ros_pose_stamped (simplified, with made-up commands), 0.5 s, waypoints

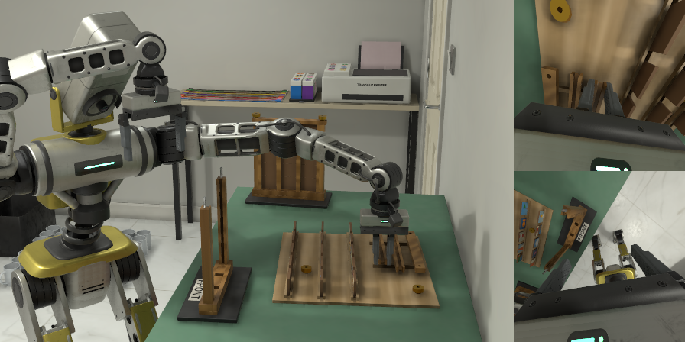R 340 31 370, 0 0 -100, 0 -100 0, 110. L 514 533 47, 0 0 -100, -66 -75 0, 19. Base. Camera 1604 -609 762, -78 55 -30, 58 81 -1
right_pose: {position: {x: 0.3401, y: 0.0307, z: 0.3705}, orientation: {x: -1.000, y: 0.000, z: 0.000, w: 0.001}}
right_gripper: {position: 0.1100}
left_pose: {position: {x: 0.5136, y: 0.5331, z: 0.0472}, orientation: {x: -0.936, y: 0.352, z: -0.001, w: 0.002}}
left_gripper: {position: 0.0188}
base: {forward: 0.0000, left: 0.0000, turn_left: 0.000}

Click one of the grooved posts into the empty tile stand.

right_pose: {position: {x: 0.3399, y: 0.0306, z: 0.3705}, orientation: {x: -1.000, y: 0.000, z: 0.000, w: 0.000}}
left_pose: {position: {x: 0.5221, y: 0.5170, z: 0.1538}, orientation: {x: -0.929, y: 0.348, z: -0.115, w: -0.044}}
left_gripper: {position: 0.0000}
